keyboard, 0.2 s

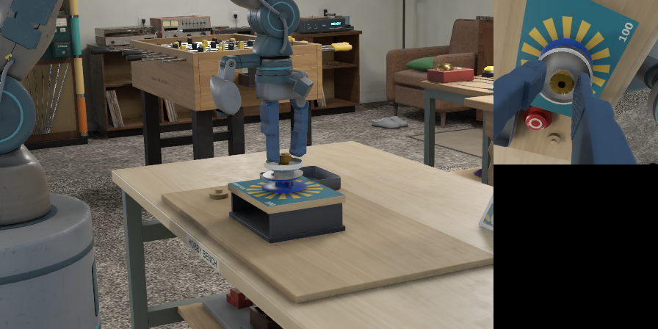R 42 313 1459, -1 100 0, -89 -1 -45, 35. Camera 460, -1 22 98, 100 4 0

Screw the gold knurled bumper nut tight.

> d6 f1 s4 q25
